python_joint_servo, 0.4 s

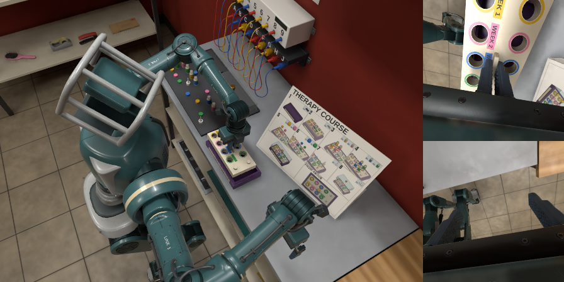R joints 18 118 -8 109 119 -92 13, 321 -453 1048, 0 0 -100, 0 -100 0, 110. L joints 106 5 -106 93 -71 77 -7, 392 -48 900, -6 1 -100, 100 2 -6, 6. Torso joints 319. Base. Camera 20 -622 1937, 25 50 -83, 89 -45 0
right.servo_j([0.313, 2.053, -0.132, 1.904, 2.072, -1.610, 0.235])
right.gripper.move(0.110)
left.servo_j([1.855, 0.092, -1.842, 1.615, -1.232, 1.338, -0.118])
left.gripper.move(0.006)
torso.move(0.319)
base.move(0.000, 0.000, 0.000)

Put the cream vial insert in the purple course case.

left.servo_j([1.825, 0.069, -1.848, 1.558, -1.231, 1.340, -0.151])
left.gripper.move(0.000)
